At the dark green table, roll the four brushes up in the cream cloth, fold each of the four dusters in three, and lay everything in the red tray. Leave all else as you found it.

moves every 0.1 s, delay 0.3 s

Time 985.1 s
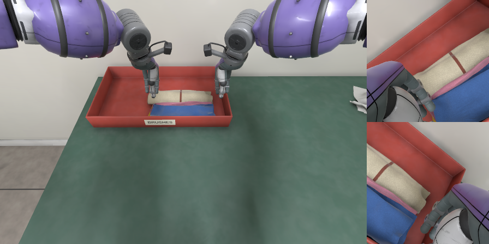C554 R532598355504594466500534594016t515531624i521563625m504562625r487563622e582517299 L474598355500594466500466406016t515468625i521438625m504438626r487437622e421519301 E500554

L501500501 B500469500
B499468500
B499466500
B499463501
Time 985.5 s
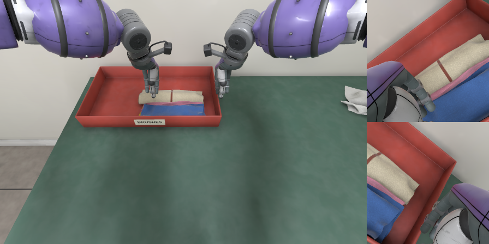C554 R532598355504594466500534594016t515531624i521563625m504562625r487563622e582517299 L474598356500594466500466406016t515468625i521438625m504438626r487437622e421519301 E500554

B500462501
B500461500
B499461500
B499459500
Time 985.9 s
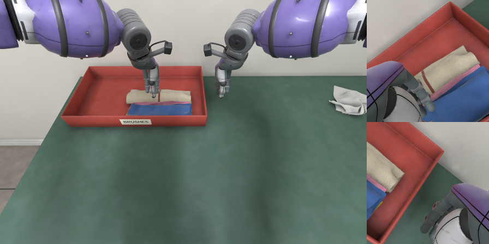C554 R532598355504594466500534594016t515531624i521563625m504562625r487563622e584517299 L474598356500594466500466406016t515468625i521438625m504438626r487437622e423519301 E500554

B499459500
B500459500
R499500501 B500458500
B500458500
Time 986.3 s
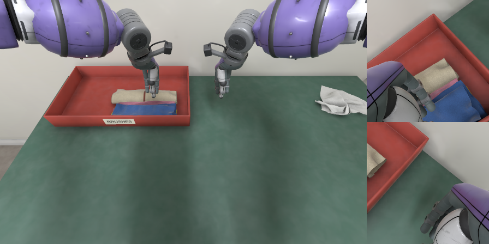C554 R532598355504594466500534594016t515531624i521563625m504562625r487563622e582517299 L474598356500594466500466406016t515468625i521438625m504438626r487437622e421519301 E500554

B499460500
B499460500
B499462500
B499462500
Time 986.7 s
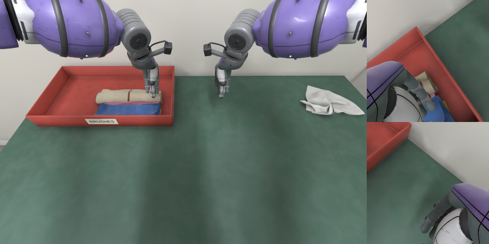C554 R532598355503594466500534594016t515531624i521563625m504562625r487563622e581517299 L474598356500594466500466406016t515468625i521438625m504438626r487437622e420519301 E500554

B500463500
B500466500
B500468500
B499469501
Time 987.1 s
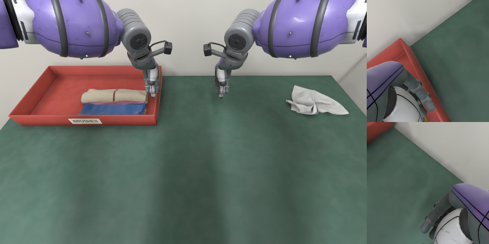C554 R532598355503594466500534594016t515531624i521563625m504562625r487563622e583517299 L474598356500594466500466406016t515468625i521438625m504438626r487437622e423519301 E500554

B499471501
B499474500
B500476500
B500479500
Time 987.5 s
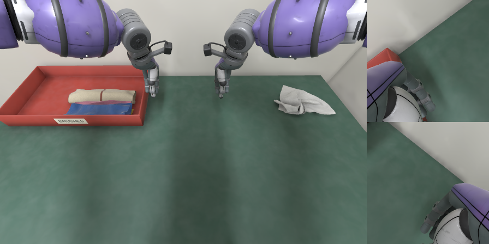C554 R532598355503594466500534594016t515531624i521563625m504562625r487563622e583517299 L474598356500594466500466406016t515468625i521438625m504438626r487437622e422519301 E500554

B500482500
B500485500
B500488500
B500491500
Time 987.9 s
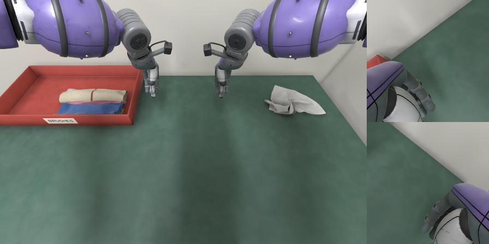C554 R532598355503594466500534594016t515531624i521563625m504562625r487563622e582517299 L474598356500594466500466406016t515468625i521438625m504438626r487437622e422519301 E500554

B500494500
hold
hold
hold
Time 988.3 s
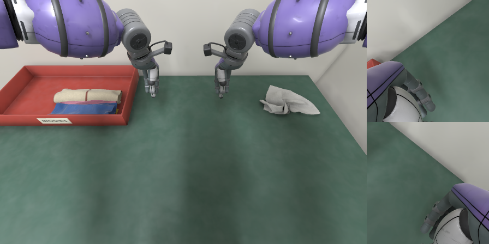C554 R532598355503594466500534594016t515531624i521563625m504562625r487563622e581517299 L474598356500594466500466406016t515468625i521438625m504438626r487437622e421519301 E500554

B500499500
B500494500
B499486500
B499478500
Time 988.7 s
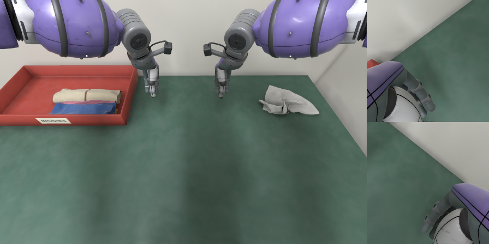C554 R532598355503594466500534594016t515531624i521563625m504562625r487563622e581517299 L474598356500594466500466406016t515468625i521438625m504438626r487437622e421519301 E500554

B499472500
B498468500
B498467501
B498468501
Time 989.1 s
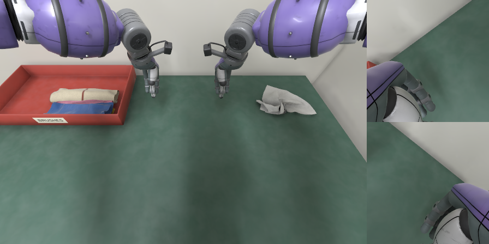C554 R532598355504594466500534594016t515531624i521563625m504562625r487563622e583517299 L474598356500594466500466406016t515468625i521438625m504438626r487437622e423519301 E500554

B499471500
B499476500
B499483500
B499491500
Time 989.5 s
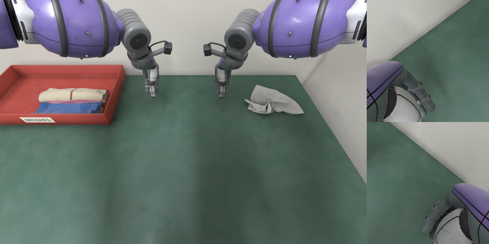C554 R532598355503594466500534594016t515531624i521563625m504562625r487563622e582517299 L474598356500594466500466406016t515468625i521438625m504438626r487437622e422519301 E500554

hold
hold
hold
hold
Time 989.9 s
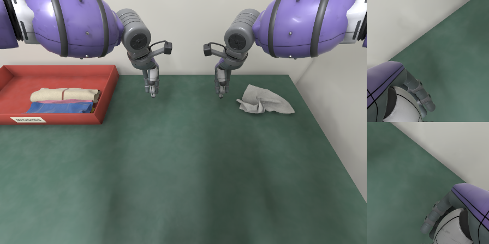C554 R531598355503594466500534594016t515531624i521563625m504562625r487563622e580517299 L473598356500594466500466406016t515468625i521438625m504438626r487437622e420519301 E500554

hold
hold
hold
R509500500501501500500t500496500i500503500m500504500r500503500
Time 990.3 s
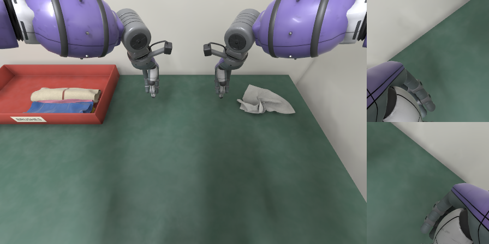C554 R532598355503594466500534594016t515531624i521563625m504562625r487563622e581517299 L474598356500594466500466406016t515468625i521438625m504438626r487437622e421519301 E500554

R520500500503501500500t500494500i500506500m500506500r500506500
R532500499505502501500
R538501499506502501500
R541501500506502501500e528499481
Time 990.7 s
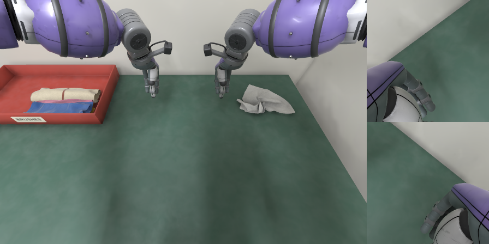C554 R533598355503594466500534594018t515530624i521563625m504563625r487564622e582517298 L474598356500594466500466406016t515468625i521438625m504438626r487437622e421519301 E500554

R541501502506502501500
R541501502506503501500
R542503502506503500500
R542503502506503500500
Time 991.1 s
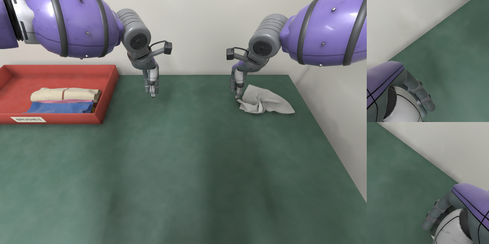C554 R550599355501597475503525597028t515526624i521568625m504568625r487569622e596517289 L474598356500594466500466406016t515468625i521438625m504438626r487437622e421519301 E500554

R541503503506502501500
R541504504506501501500
R542505504505500500500
R541507505505499499500
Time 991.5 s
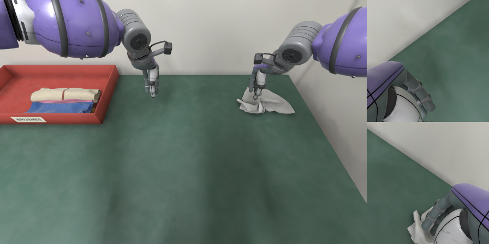C554 R565600356500598482506518598028t515526624i521568625m504568625r487569622e603519283 L474598356500594466500466406016t515468625i521438625m504438626r487437622e421519301 E500554

R540508506505499499500
R540510507504499500500
R539511508504499500500
R538513508505499499500
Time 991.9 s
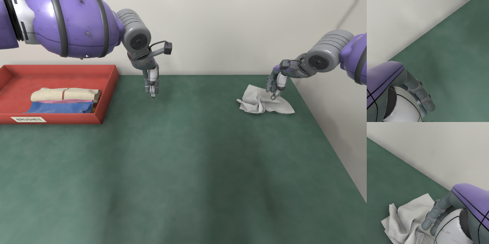C554 R582602358499599490506510599028t515525624i521568625m504568625r487569622e610523275 L474598356500594466500466406016t515468625i521438625m504438626r487437622e421519301 E500554

R537515508505499499500
R536519509504498500500
R533521510502497500500
R529523509501497500500
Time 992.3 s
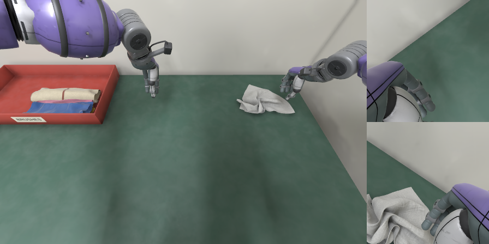C554 R600607362500600497505503600028t515525624i521568625m504568625r487569622e613529272 L474598356500594466500466406016t515468625i521438625m504438626r487437622e421519301 E500554

R524523508501497500500
R516519506501497499500
R510513504500498499500
R505507502
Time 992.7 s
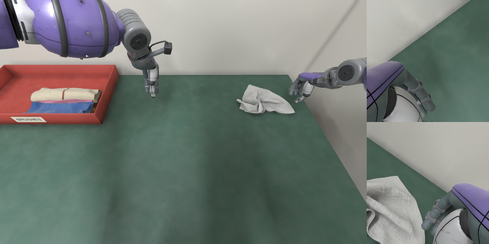C554 R612615365500600499501501600028t515525624i521568625m504568625r487569622e610535274 L474598356500594466500466406016t515468625i521438625m504438626r487437622e421519301 E500554

hold
hold
hold
R500503501
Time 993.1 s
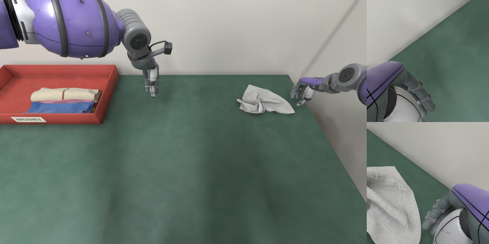C554 R617621367500600500499500600028t515525624i521568625m504568625r487569622e607542277 L474598356500594466500466406016t515468625i521438625m504438626r487437622e421519301 E500554

R499507502
R498511503
R497513503
R498514503
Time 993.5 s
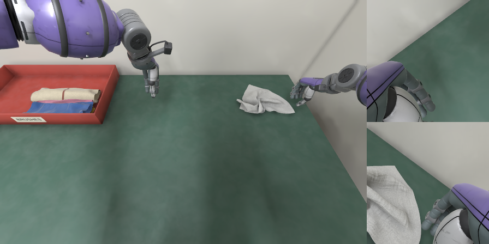C554 R617621367500600500499500600028t515525624i521568625m504568625r487569622e607542277 L474598356500594466500466406016t515468625i521438625m504438626r487437622e421519301 E500554

R499515502
R499514501
R500512500
R500509500
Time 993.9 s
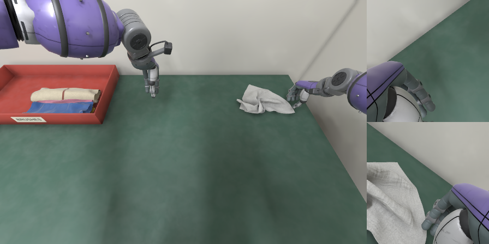C554 R616626369500600500499500600028t515525624i521568625m504568625r487569622e604546280 L474598356500594466500466406016t515468625i521438625m504438626r487437622e421519301 E500554

R500506500
R500504500
hold
R500500500
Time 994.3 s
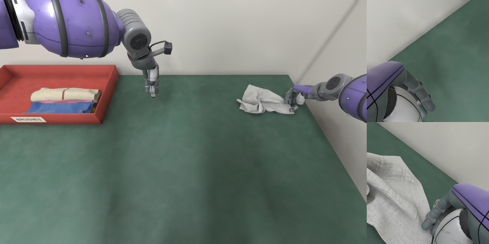C554 R616631369500600500499500600028t515525624i521568625m504568625r487569622e601550281 L474598356500594466500466406016t515468625i521438625m504438626r487437622e421519301 E500554

hold
hold
R500501500
R500503500
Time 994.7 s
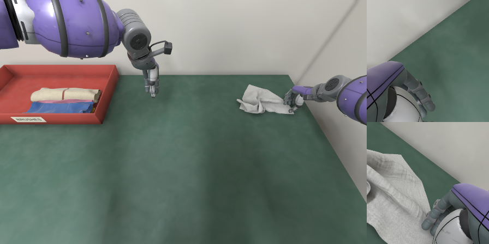C554 R616632369500600500499500600028t515525624i521568625m504568625r487569622e600551281 L474598356500594466500466406016t515468625i521438625m504438626r487437622e421519301 E500554

R500504500
R500504500
R500503500
R500504500
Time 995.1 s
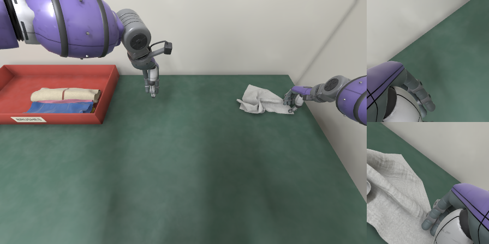C554 R616633369500600500499500600028t515525624i521568625m504568625r487569622e600552281 L474598356500594466500466406016t515468625i521438625m504438626r487437622e421519301 E500554

hold
hold
Rt500503500i500497500m500498500r500497500
Rt500505500i500495500m500495500r500494500
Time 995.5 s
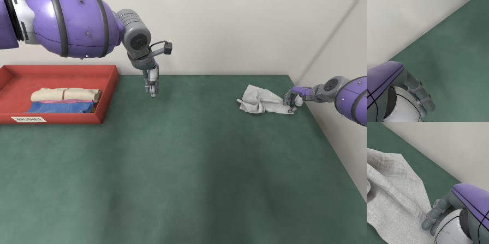C554 R616633369500600500499500600028t515525624i521568625m504568625r487569622e599552282 L474598356500594466500466406016t515468625i521438625m504438626r487437622e421519301 E500554

Ri500495500
Rt500505500i500495500m500495500r500494500
Rt500505500i500495500m500495500r500494500
Ri500495500m500495500r500494500
R500503499t500505500i500494500m500495500r500494500
